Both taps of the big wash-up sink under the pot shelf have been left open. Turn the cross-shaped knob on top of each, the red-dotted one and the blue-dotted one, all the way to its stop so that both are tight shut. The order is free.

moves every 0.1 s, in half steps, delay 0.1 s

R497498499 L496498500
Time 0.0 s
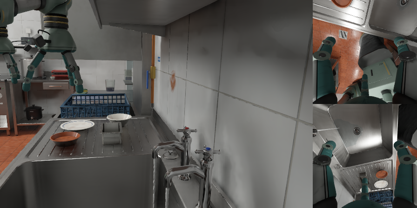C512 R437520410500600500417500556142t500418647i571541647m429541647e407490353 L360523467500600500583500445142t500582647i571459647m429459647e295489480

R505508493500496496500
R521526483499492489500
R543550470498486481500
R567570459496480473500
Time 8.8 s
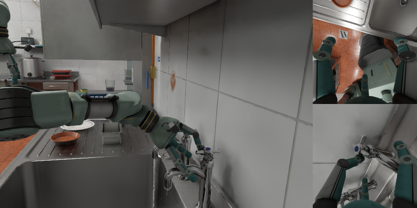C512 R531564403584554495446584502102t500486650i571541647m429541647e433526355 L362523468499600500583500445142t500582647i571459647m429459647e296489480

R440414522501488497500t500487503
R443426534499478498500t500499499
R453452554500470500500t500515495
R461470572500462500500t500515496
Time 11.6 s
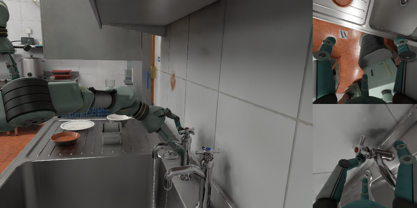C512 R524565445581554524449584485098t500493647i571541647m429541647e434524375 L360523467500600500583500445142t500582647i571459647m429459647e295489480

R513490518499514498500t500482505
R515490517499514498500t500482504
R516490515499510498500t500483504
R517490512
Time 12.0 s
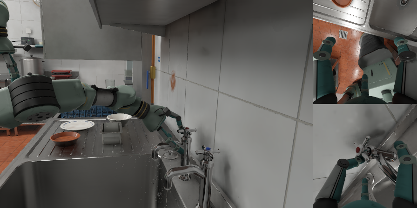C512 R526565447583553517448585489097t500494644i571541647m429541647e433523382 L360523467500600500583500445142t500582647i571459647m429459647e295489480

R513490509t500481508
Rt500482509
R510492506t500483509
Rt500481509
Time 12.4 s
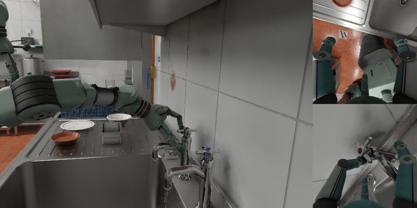C512 R526564447583553517448585489094t500498643i571541647m429541647e433524383 L360523467500600500583500445142t500582647i571459647m429459647e296489480

R509494505500500500500t500478510
Rt500475510
Rt500473510
R498492501t500444502i476486500m524486500
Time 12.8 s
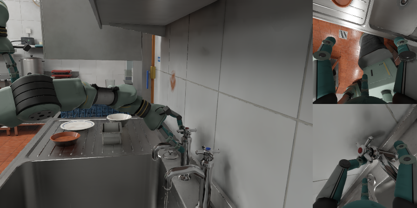C512 R526565447583553516448585490093t500497643i570540647m430540647e433524384 L360523467500600500583500445142t500582647i571459647m429459647e296489480

R476488496t500429498i483490500m517490500e498492481
R459466498t500425498i496498498m504498498
R449436500t500419497i514508499m486508499
R446432499t500437490i516509499m484509499
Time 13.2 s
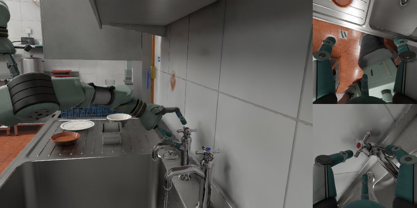C512 R521562447583553517448585489128t500424643i560535647m440535647e432521380 L360523468500600500583500445142t500582647i571459647m429459647e296489480

R436434495499500503500t500489501
R425434487498500505500t500511508
R416438478t500514508
R408446471499500507500 L495498498
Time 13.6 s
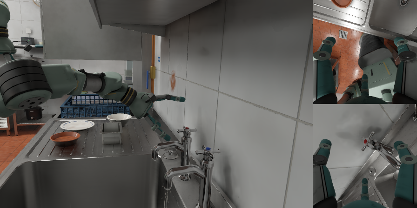C512 R511552446582554517447584489142t500415646i571541646m429541646e428512374 L360523467500600500583500445142t500582647i571459647m429459647e295489480

R405454464499500507500t500503501
R411460463497500508500
R421466465
R441476473498500505500
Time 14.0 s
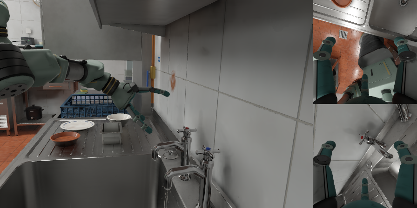C512 R497546441580557516444582488142t500418647i571541646m429541646e424506365 L360523467500600500583500445142t500582647i571459647m429459647e295489480

R464486484e497494484 L496498500
R483492493
hold
hold
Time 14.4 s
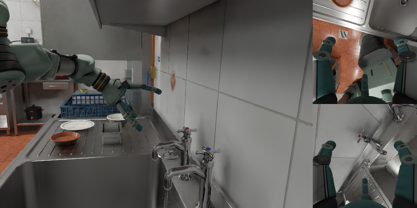C512 R493544439579559516442581488142t500418647i571541646m429541646e423505362 L360523467500600500583500445142t500582647i571459647m429459647e295489480

hold
hold
hold
hold
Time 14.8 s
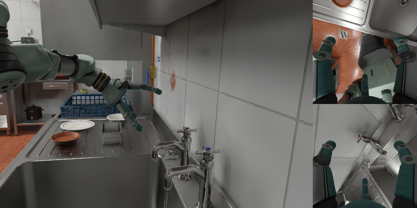C512 R493544439579559516442581488142t500418647i571541646m429541646e423505362 L360523467500600500583500445142t500582647i571459647m429459647e295489480

R497494499
hold
hold
hold
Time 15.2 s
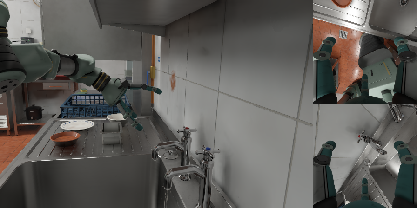C512 R493544439579559516442581488142t500418647i571541646m429541646e423504362 L360523467500600500583500445142t500582647i571459647m429459647e295489480

hold
hold
hold
hold
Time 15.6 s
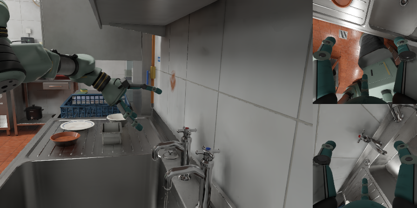C512 R493544439579559516442581488142t500418647i571541646m429541646e423504362 L360523467500600500583500445142t500582647i571459647m429459647e295489480

hold
hold
hold
hold
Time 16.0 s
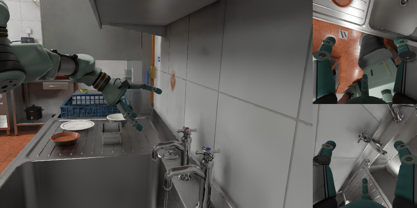C512 R493544439579559516442581488142t500418647i571541646m429541646e423504362 L360523467500600500583500445142t500582647i571459647m429459647e295489480

hold
hold
hold
hold
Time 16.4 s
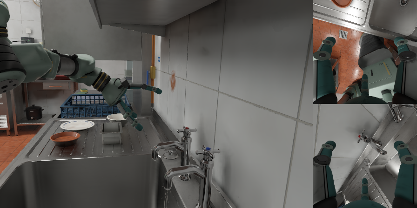C512 R493544439579559516442581488142t500418647i571541646m429541646e423504362 L360523467500600500583500445142t500582647i571459647m429459647e295489480

hold
hold
hold
hold
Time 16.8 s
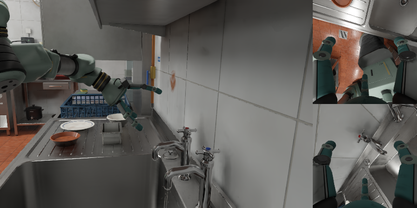C512 R493544439579559516442581488142t500418647i571541646m429541646e423504362 L360523467500600500583500445142t500582647i571459647m429459647e295489480

done
